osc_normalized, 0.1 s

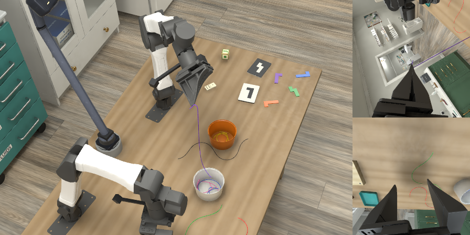R 376 -244 930, 5 1 -100, -38 93 -1, 75. L 377 39 1239, 76 -58 -31, 15 62 -77, 0. Camera 928 -766 2318, -39 52 -76, 84 54 -7

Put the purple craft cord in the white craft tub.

[0.000, 0.000, 0.000, 0.000, 0.000, 0.000, -1.00, -0.029, 0.007, -0.027, 0.003, 0.008, 0.004, 1.00]
